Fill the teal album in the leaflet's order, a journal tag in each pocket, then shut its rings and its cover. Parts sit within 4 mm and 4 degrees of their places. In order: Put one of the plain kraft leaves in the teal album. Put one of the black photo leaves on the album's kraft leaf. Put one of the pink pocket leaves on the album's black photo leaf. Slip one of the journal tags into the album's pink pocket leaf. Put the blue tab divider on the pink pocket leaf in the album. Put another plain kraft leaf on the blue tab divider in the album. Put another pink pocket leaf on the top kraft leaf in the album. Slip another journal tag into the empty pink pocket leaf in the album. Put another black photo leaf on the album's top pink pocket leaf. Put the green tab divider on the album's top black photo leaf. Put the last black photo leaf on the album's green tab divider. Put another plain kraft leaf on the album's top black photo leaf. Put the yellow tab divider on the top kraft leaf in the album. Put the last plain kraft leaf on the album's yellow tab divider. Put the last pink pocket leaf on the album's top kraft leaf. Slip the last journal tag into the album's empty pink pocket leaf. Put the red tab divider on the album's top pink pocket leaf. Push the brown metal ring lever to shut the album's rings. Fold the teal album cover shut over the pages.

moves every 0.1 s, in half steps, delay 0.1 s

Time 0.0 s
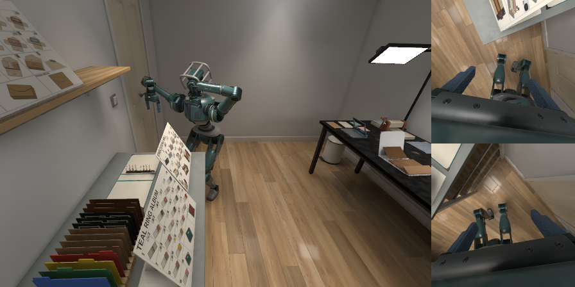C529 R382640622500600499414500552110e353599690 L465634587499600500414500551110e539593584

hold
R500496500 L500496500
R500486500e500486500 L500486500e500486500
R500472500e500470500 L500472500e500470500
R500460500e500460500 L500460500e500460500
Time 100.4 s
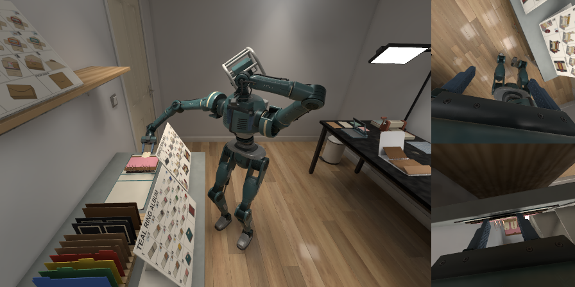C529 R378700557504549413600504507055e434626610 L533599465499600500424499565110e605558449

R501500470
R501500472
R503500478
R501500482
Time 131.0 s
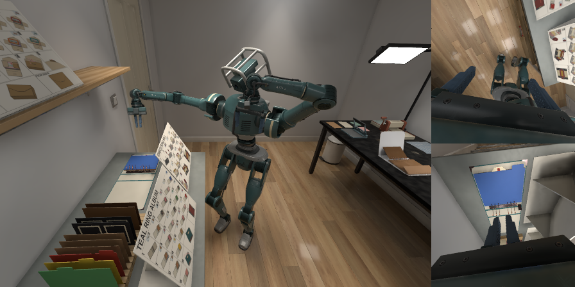C529 R378641536507593463598501521012e433609600 L546599453499600500416499554110e621558448

B511511518
B506504509
B511504513
R499502502500498500500 B522508526
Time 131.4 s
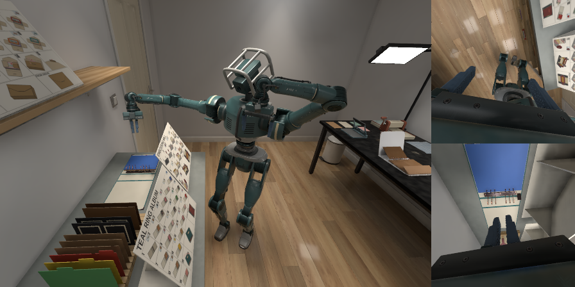C529 R378641523508592463597502525012e430609588 L551598448499600499413500550110e625558445

B534514541
B544519553
B552523562
B557526568
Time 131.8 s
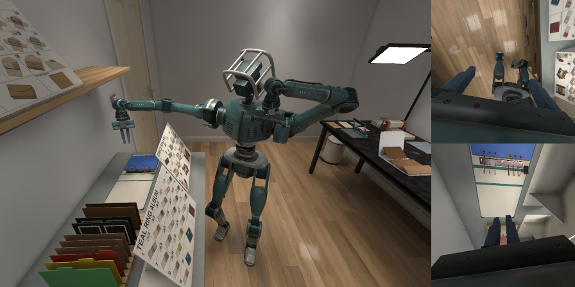C529 R380641477514593465591501541012e422609550 L562598429499600499407500536110e636558437

B559528572
B558527571
B556526568
R499498503 B551523562
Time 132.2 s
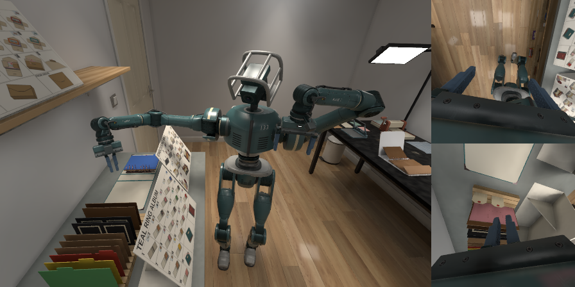C529 R395641413521593469581501559012e420609493 L583599404499600500401499516110e654558429

B543519553
B535515543
B525511530
B514506517
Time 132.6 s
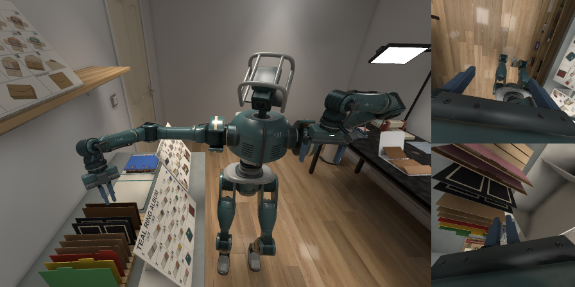C529 R412641375525593472572501569012e426609458 L599599392499600500400499502110e665558425

hold
hold
hold
hold
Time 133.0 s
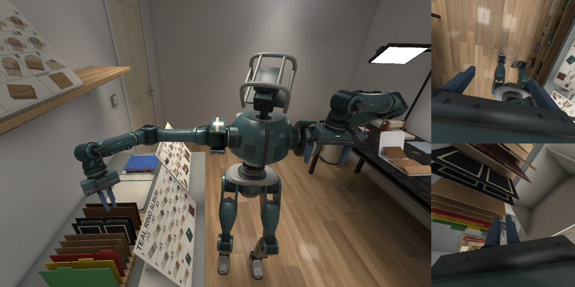C529 R412641374525593472572501570012e426609456 L600598392499600499400499502110e666558426

hold
hold
hold
E498500
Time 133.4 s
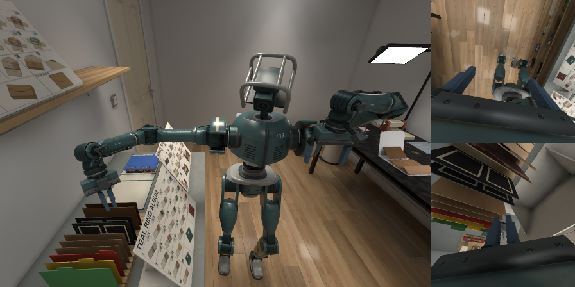C529 R413641373525593472572501570012e426609456 L600599391499600499400499502110e666558425

E482500
E453500
E419500
E389500
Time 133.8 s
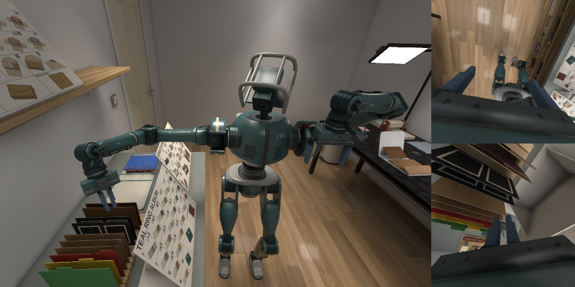C529 R413641373525593472572501570012e426609456 L600599391499600499400499502110e666558425

E372500
E370500
E385501
E414501
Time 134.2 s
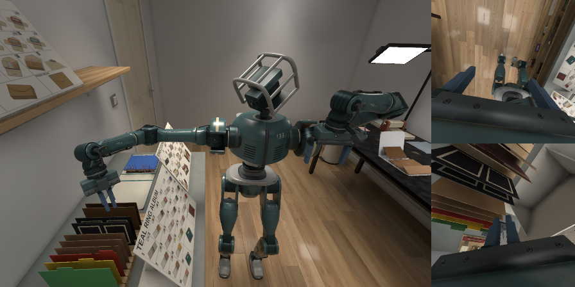C529 R413641373525593472572501570012e426609456 L600599391499600499400499502110e666558425

E449500
hold
hold
hold
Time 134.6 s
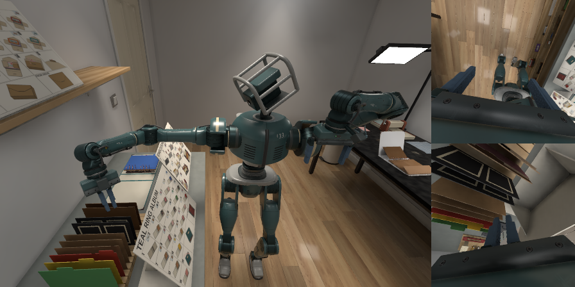C529 R413641373525593472572501570012e426609456 L600599391499600499400499502110e666558425

hold
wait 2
R499500502501490504500
R499500502503478511500
R499500504504464518500
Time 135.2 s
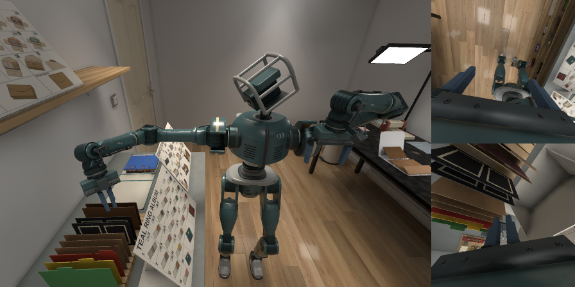C529 R413641373525593474568503573012e426609455 L600599391499600499400499502110e666558425

R498502506506450525500
R497502508509442528500
R496502507511438529500
R496500505513440525500
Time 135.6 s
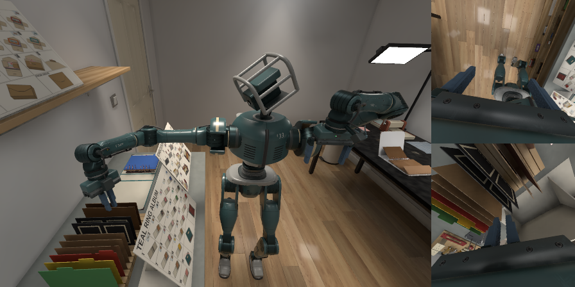C529 R412641375514598486535508593012e427608451 L600599391499600499400499502110e666558425

R496500505514444522500
R498500506511456516500
R499500504507470511500
hold
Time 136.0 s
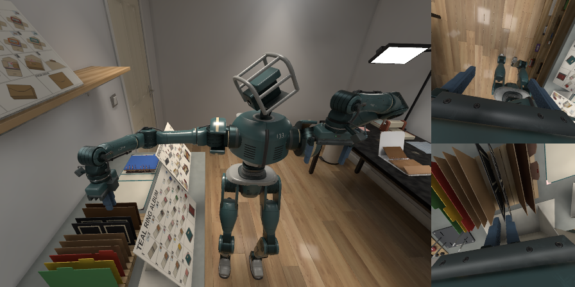C529 R411641376502600498498502600012e427608447 L600599391499600499400499502110e666558425

R500500500502496501500
hold
hold
R491506490
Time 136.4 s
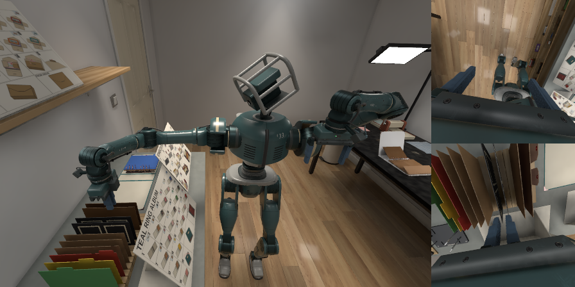C529 R411641376501600499494501600012e427608447 L600599391499600499400499502110e666558425

R482516479
R470530463
R460538451
R455544447
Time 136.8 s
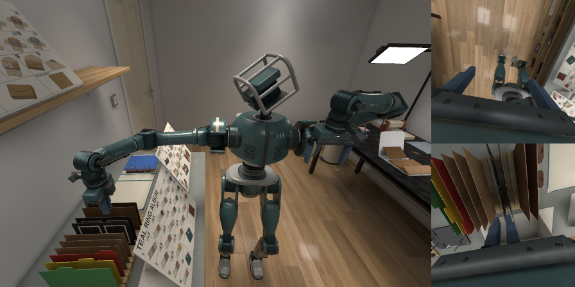C529 R406646370501600499494501600012e429608438 L600599391499600499400499502110e666558425

R458548450499502502500
R470548463
R483544475
R491538489
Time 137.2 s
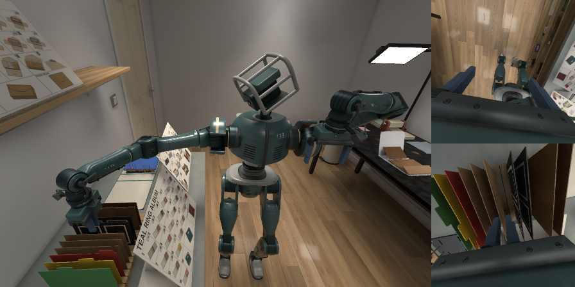C529 R399656361501600500495501600012e433610427 L600599391499600499400499502110e666558425

R497532495
R500522500
R500514500
hold
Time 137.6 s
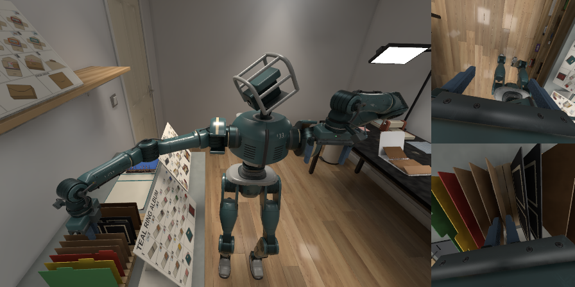C529 R399662360500600499495501600012e433612427 L600599391499600499400499502110e666558425

hold
R500500500
hold
R500500500500500500488
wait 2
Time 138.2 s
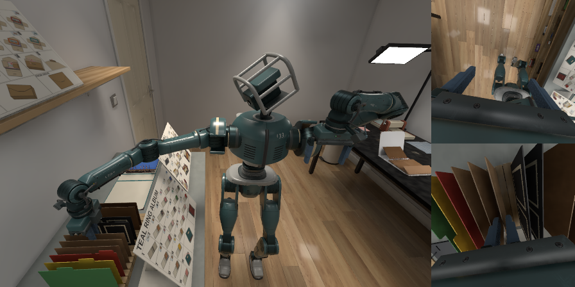C529 R398662360500600499495501600004e433612427 L600599391499600499400499502110e666558425

hold
R500498500
R500492500
R500482500
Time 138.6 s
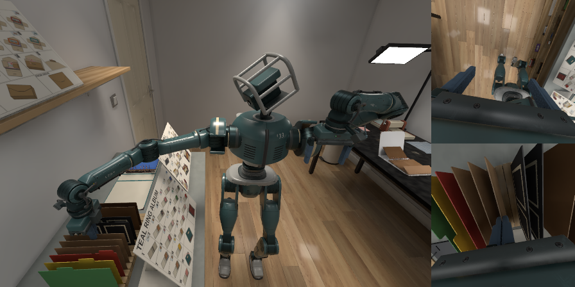C529 R398662360500600499495501600000e433612427 L600599391499600499400499502110e666558425

R498466499499500502500
R496452501498500506500
R487432500498500518500
R475416498498500531500e496468511
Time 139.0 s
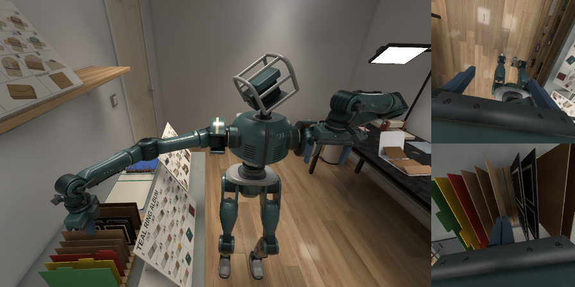C529 R398654360497600498495501600000e433609428 L600599391499600499400500502110e666558425

R467402497499500542500e497462509
R461394497499500548500
R459392497497500552500
R459388497497500554500
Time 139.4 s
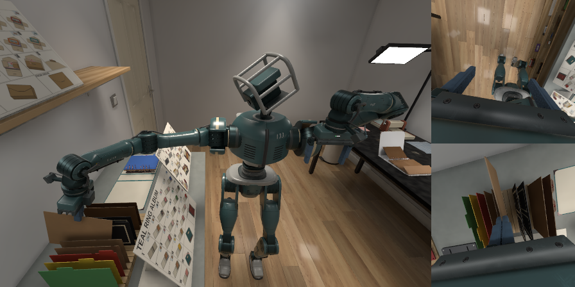C529 R390632359465594497494501600000e433601429 L600599391499600499400500502110e666557425

R459388497497502554500
R461388496496502551500
R467394497493502546500
R476404502489504539500
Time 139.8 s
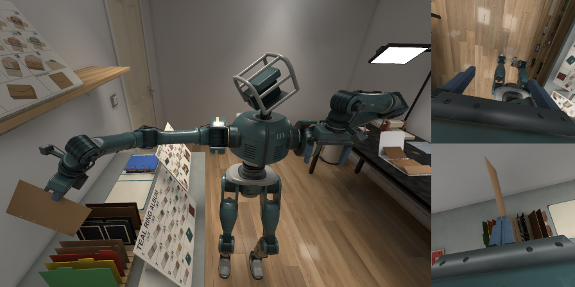C529 R382607359432573495495503600000e433597429 L600599391500600499400500502110e666557425

R495434509475508519500
R516464516461514497500
R530488523452518480500
R539500523447518470500
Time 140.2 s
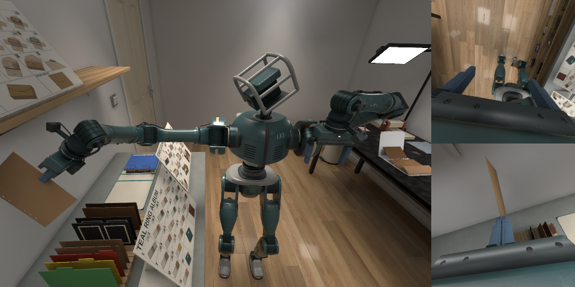C529 R382595361426565486502524597000e431597435 L600599391499600499400499502110e666557425

R542504525446520465500
R542504525449522462500
R542504525453522459500
R540504524458520461500
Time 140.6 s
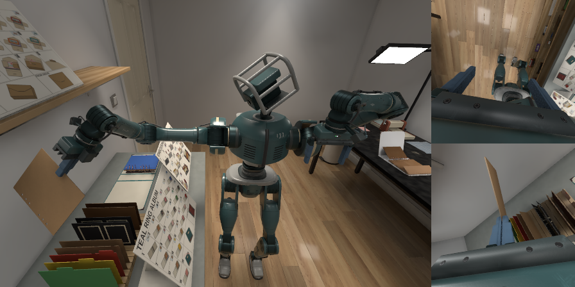C529 R391595367441574468527555579000e428601445 L600599391499600499400499502110e666557425

R530502516468516468500
R520500511480510478500
R511502504491504489500
hold
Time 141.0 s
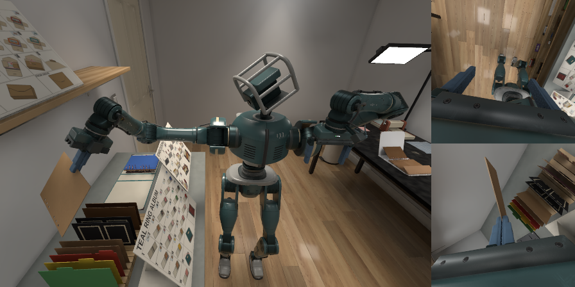C529 R397596370453577457546563563000e427603450 L600599391499600499400499502110e666557425

R500500500
hold
B499500499
B494501495
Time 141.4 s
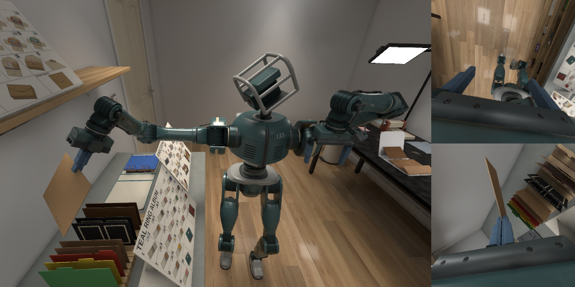C529 R397596370453578457547562563000e427603450 L600599391499600499400499502110e666557425

B486504488
B475507479
B465509470
B456512462
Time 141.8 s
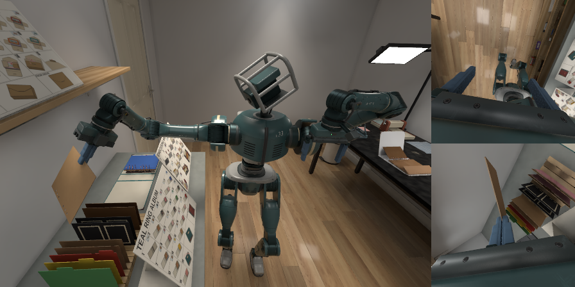C529 R394596389451578460550562560000e429603468 L598599399499600500400499507110e666557429

B449514455
B443517450
B439518447
B436519444
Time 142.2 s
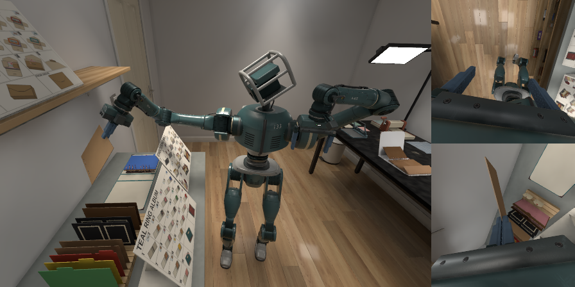C529 R392596438446578468559562552000e438603511 L595599418500600500402500522110e667557438

B436519443
B436519443
B438518446
B442517449
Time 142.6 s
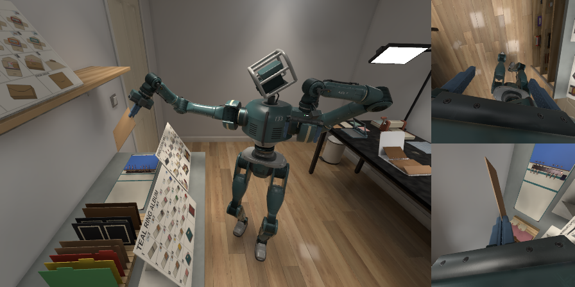C529 R399596495441578477566562541000e456603558 L595598440499600500408500538110e670557448

B448515454
B455513461
B464510468
B474507476
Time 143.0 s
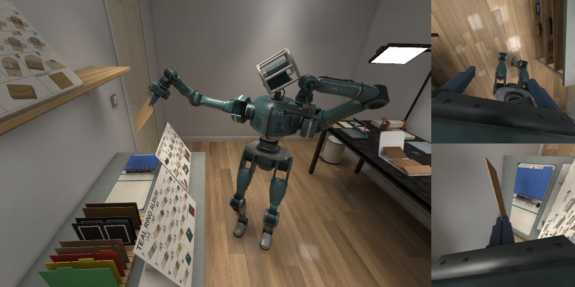C529 R410596534439577484571563533000e474603590 L599598456499600499413500549110e673557454

B483504485
hold
B500498498
B503493497
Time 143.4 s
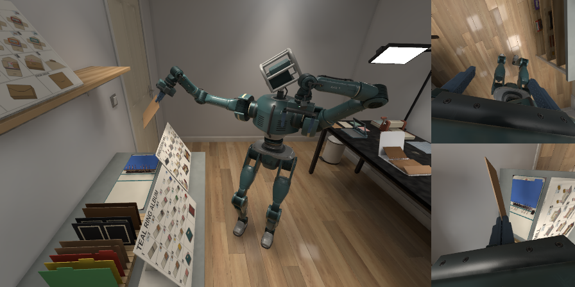C529 R413596542438577486572563531000e478603597 L599598459499600500414499551110e673557456

R498502498500502500500 B504487494
B504481491
B505477489
B507473487
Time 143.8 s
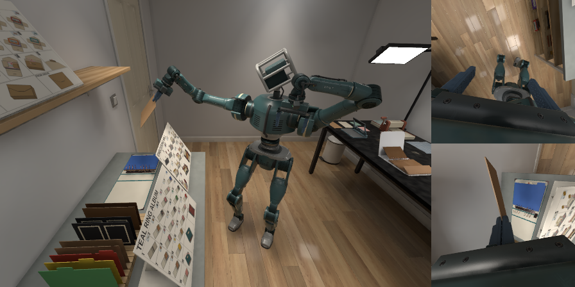C529 R405596549438577488573563528000e472603602 L589599462499600500416499554110e663557456

B508470486
B508467484
B509465483
B510463483
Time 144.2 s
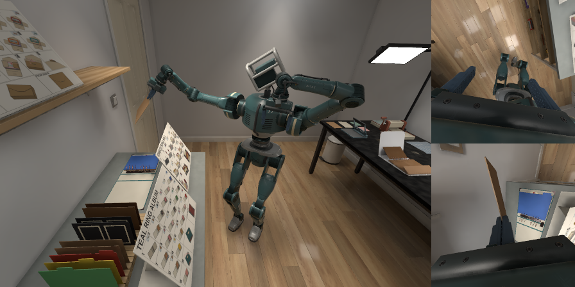C529 R392596563437577491574563525000e461603612 L571599467499600500418499557110e645557458

B510463483
B509464483
R501500502 B509465483
B509466484
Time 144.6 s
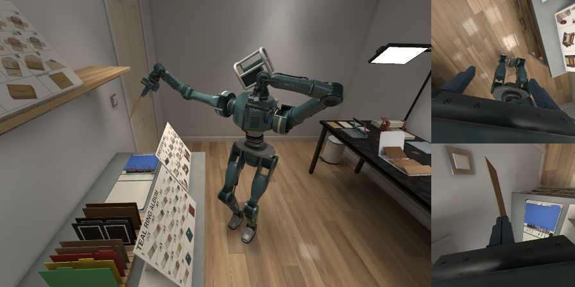C529 R377596579437577494575563521000e449603624 L552599474499600500421500562110e625557461

B508469486
B507473487
B506477489
B505482491
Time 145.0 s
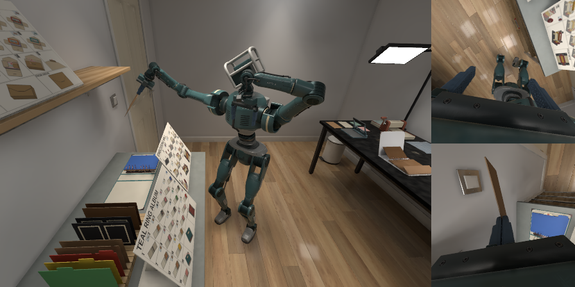C529 R367596592437578497576562518000e440603634 L537599480499600500424500565110e609557464

B504487494
B502492496
hold
hold
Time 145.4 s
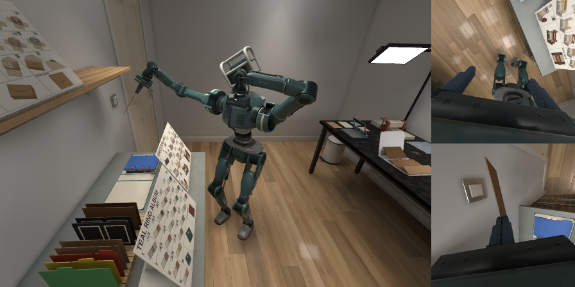C529 R363596596437578498576562517000e438603638 L532599482499600500425500566110e605557465

hold
hold
hold
hold
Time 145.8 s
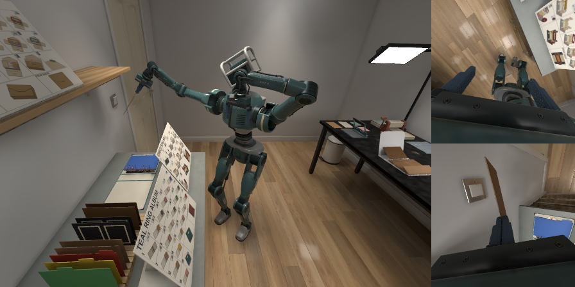C529 R364596596437577498576563517000e438603638 L532599481499600500425500566110e605557465

hold
hold
E510500
E533500
E566499
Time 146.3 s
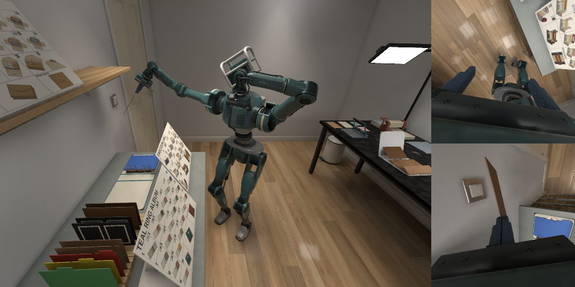C529 R364596596437577498576563517000e438603638 L532599481499600500425499566110e605557465

E599499
E623498
E633498
E628498
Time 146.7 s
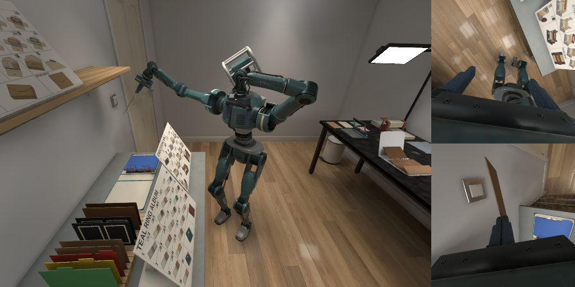C529 R364596596437577498576563517000e438603638 L532599481499600500425499566110e605557465

E607499
E574499
hold
hold
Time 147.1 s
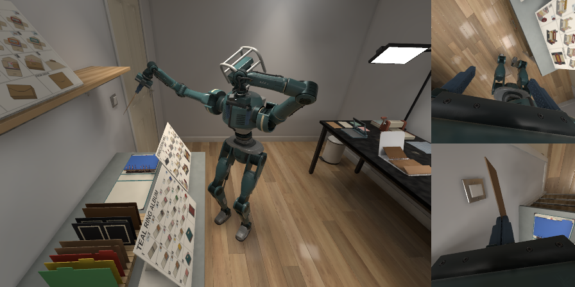C529 R364596596437577498576563517000e438603638 L532599481499600500425499566110e605557465

hold
hold
hold
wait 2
R501510494492504498500
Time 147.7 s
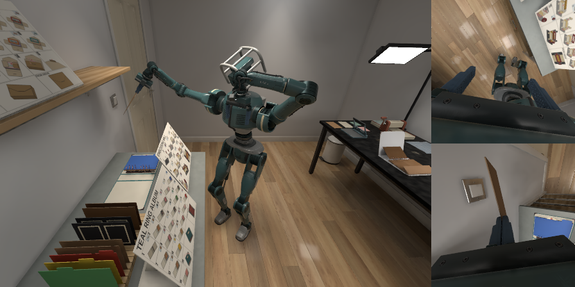C529 R364596596437577498576563517000e438603638 L532599481499600500425499566110e605557465

R504524486482508494500
R506542474468514491500
R510554464456520488500
R511564458447522483500
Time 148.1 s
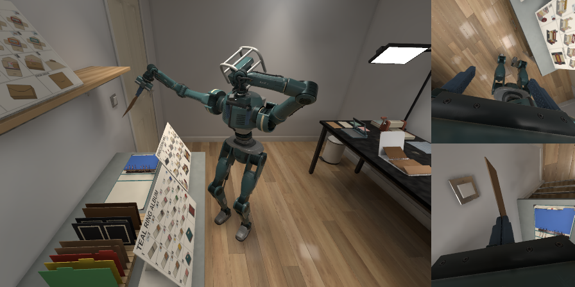C529 R365604590441580487581559496000e440606641 L532599481499600500425499566110e605557465

R512568456444524481500
R512568456446524477500
R513570454446524473500
R513568454447524471500
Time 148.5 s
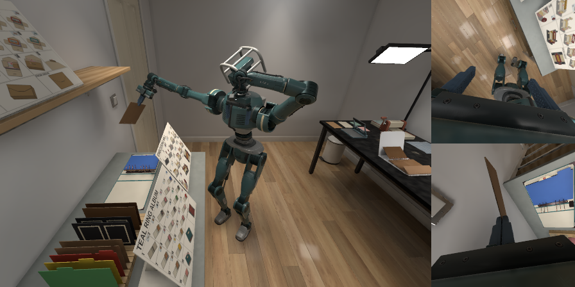C529 R367619581451579464585535461000e444609647 L532599481499600500425499566110e605557465

R512568456449524468500
R512568456451522464500
R512568456452522463500
R515566455456522460500
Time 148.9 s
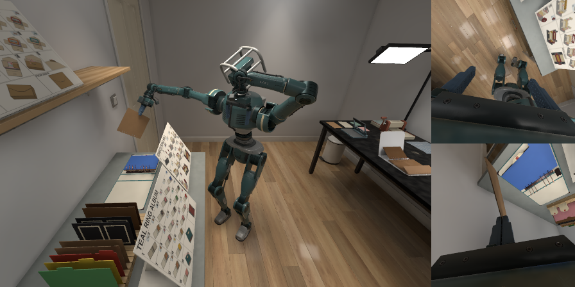C529 R370634571463573443581495441000e447610650 L532599481499600500425499566110e605557465

R514566457458520457500
R514566457459518455500
R514564457460516453500
R514564457464514451500
